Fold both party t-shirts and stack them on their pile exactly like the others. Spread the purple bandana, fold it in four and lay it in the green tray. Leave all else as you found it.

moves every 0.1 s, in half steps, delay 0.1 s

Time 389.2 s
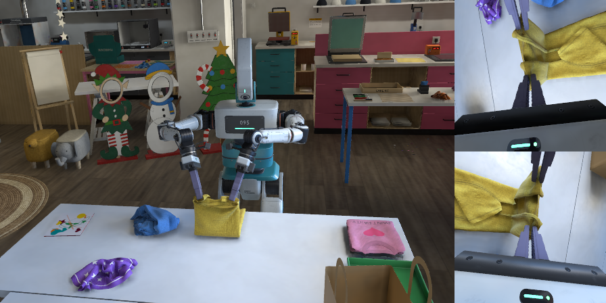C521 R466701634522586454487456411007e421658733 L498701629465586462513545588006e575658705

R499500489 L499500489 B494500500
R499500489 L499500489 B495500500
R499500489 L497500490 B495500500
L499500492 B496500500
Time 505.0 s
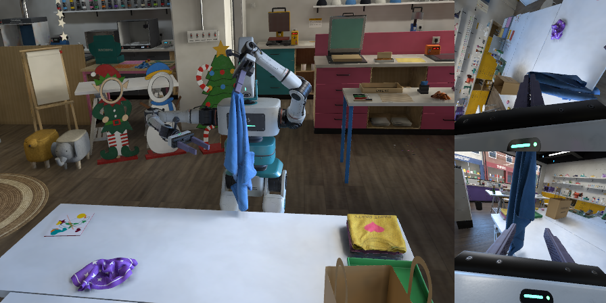C521 R465675707572514432431500427071e386664822 L506604685475555420456567560003e581614732

hold
hold
hold
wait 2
R505500497500502500497 L501500496500496500500
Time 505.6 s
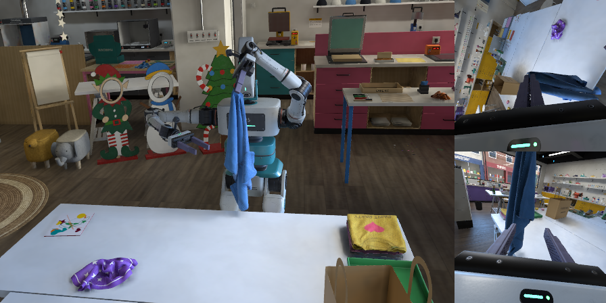C521 R465675707572514432431500427071e386664822 L506604685475555420456567560003e581614732

R512500491 L503500492500494500500
R515498487502504501500 L506500489500492500500
R521498483503506502497 L511498486500490500500
R528500481503506502500 L511498483500488500500
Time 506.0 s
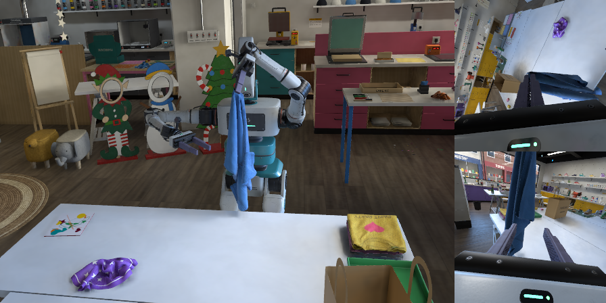C521 R467675706571515431430500429068e386664820 L507604683479556420454567558003e580614733

R529500479503506502500 L512500481497486500500
R527500478503506502500e504458465 L512500481497484500500
R530498478503506502496 L512498481500484500500
R530498478503506502500 L512500481500486500500
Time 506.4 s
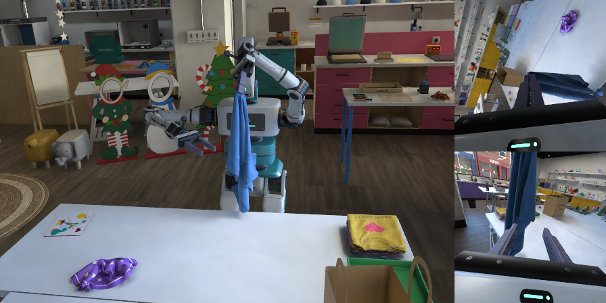C521 R473675701567518428427500432065e387658812 L510604679487555417448567553003e578613733

R529500479504506501500 L512500481500486500500
R527500478503508502500 L513500480500486500500
R527498478503508502496 L512500481500486500500
R527498478503506502500 L512500481500486500500
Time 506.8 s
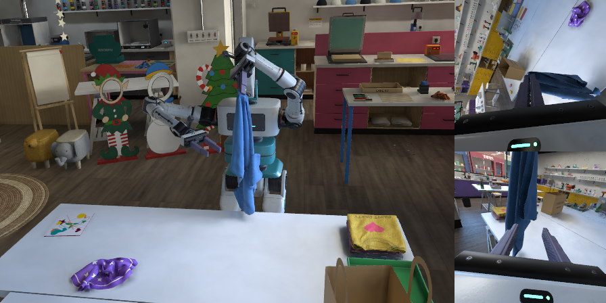C521 R480674696563521425424501435061e391641803 L512604675496555417442567547003e574612734

R527500478503506502500 L512500481500484500500
R527500478502506504500 L511500483498486499500
R527500478502506504496 L511498483497486500500
R530500478503506502500 L511498483499486502500
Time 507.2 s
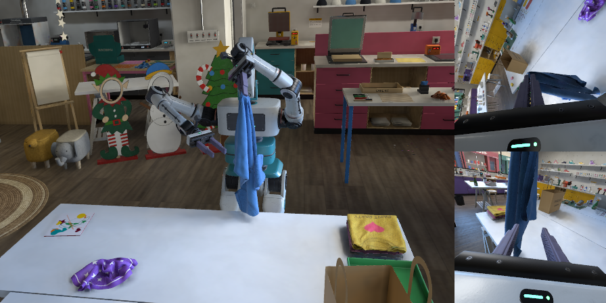C521 R486674691559523423421500439057e401627794 L515604671506555417438567540003e570612736

R529498479503508502500 L511500483500486500500
R526498480503506502500 L512500484498486499500
R524500483502504501497 L510498487498488499500
R518500486502504501500 L506498489500492500500
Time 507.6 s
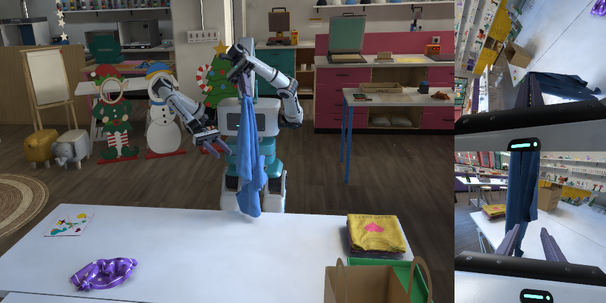C521 R492674686555527421418500443053e412616787 L517604667515555418433567533003e566612737

R513500493502504501500 L503500492500494500500
R508498496 L505500497
hold
hold
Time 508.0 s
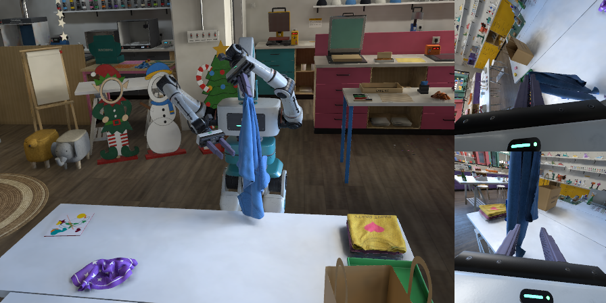C521 R495674684553528420416500445050e418612784 L519604665519555419432567530003e563612738

hold
hold
hold
hold
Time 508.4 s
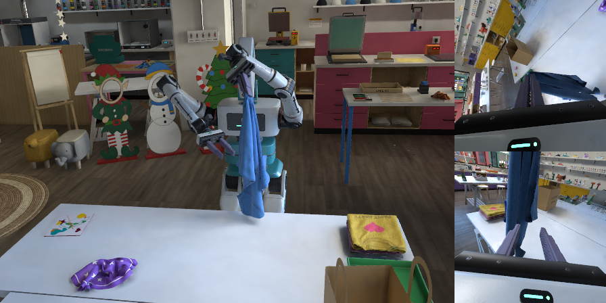C521 R495674684553528420416500445050e418612784 L519604665519555419432567530003e564612737

hold
hold
hold
hold
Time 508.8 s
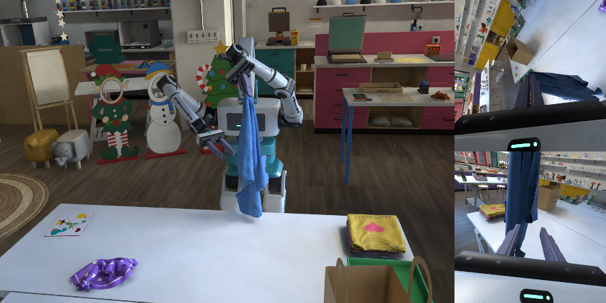C521 R495674684553528420416500445050e418612784 L519604665519555419432567530003e564612737

hold
hold
hold
hold
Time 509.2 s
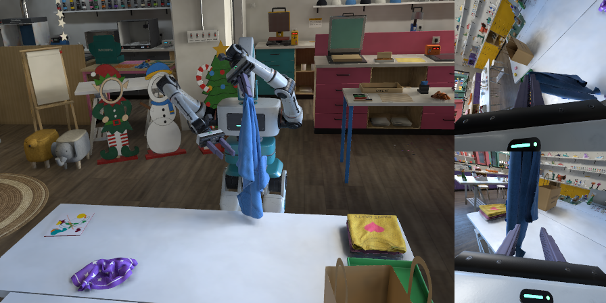C521 R495674684553528420416500445050e418612784 L519604665519555419432567530003e564612737

hold
hold
hold
hold
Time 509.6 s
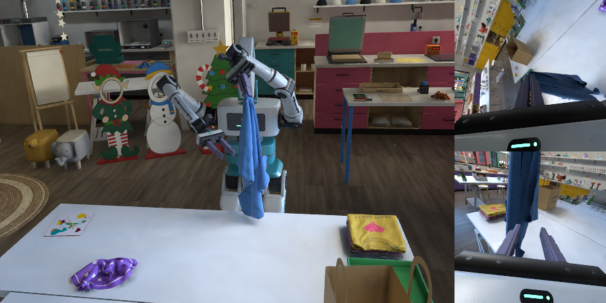C521 R495674684553528420416500445050e417612784 L519604665519555419432567530003e564612737

hold
hold
hold
hold
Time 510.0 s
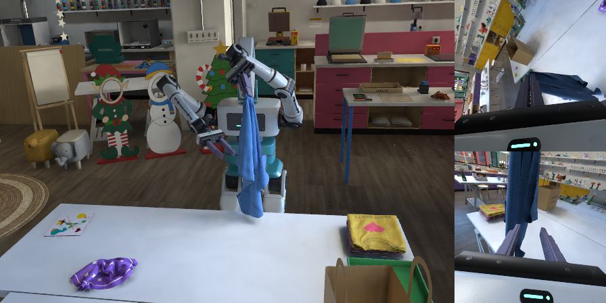C521 R495674684553528420416500445050e417612784 L519604665519555419432567530003e564612737

hold
hold
hold
hold
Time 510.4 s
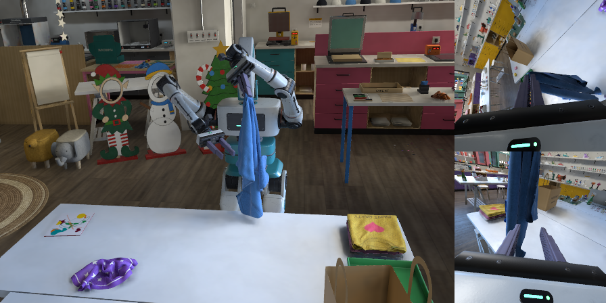C521 R495674684553528420416500445050e418612784 L519604665519555419432567530003e564612737

hold
hold
hold
hold
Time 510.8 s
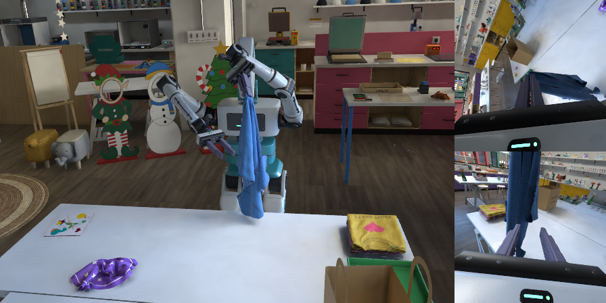C521 R495674684553528420416500445050e418612784 L519604665519555419432567530003e564612737

hold
hold
hold
hold
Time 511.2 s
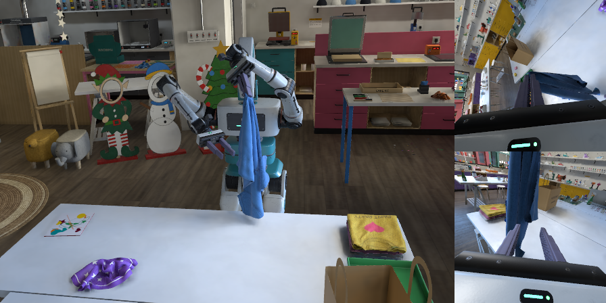C521 R495674684553528420416500445050e418612784 L519604665519555419432567530003e564612737

hold
hold
hold
hold
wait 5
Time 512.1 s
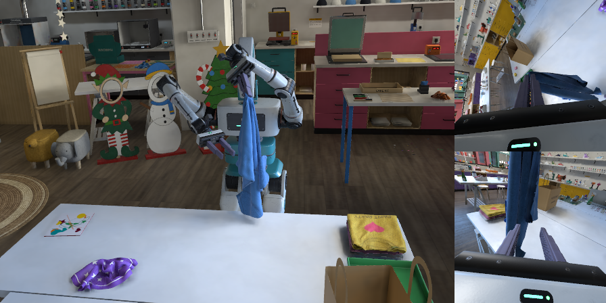C521 R495674684553528420416500445050e418612784 L519604665519555419432567530003e564612737

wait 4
R502500497
R506500492500500500497
R509500489
R511500486
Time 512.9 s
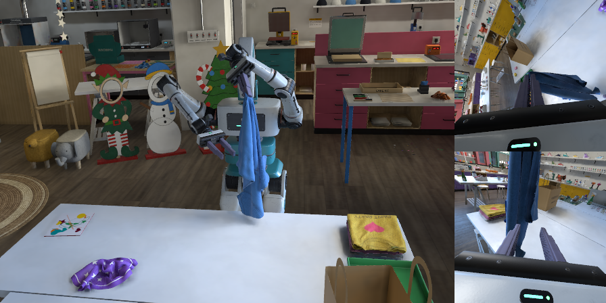C521 R496674683553528420416500445050e418612783 L519604665519555419432567530003e564612737

R514502483
R515502481500500500494
R516504480
R516502480
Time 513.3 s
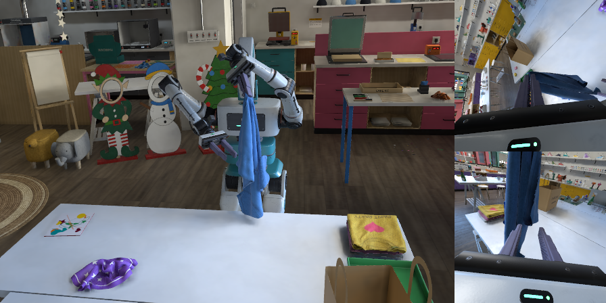C521 R498674680553528420417500445042e421612779 L519604665519555419432567530003e564612737

R515504481
R515504481500500500495
R515504481
R514504478
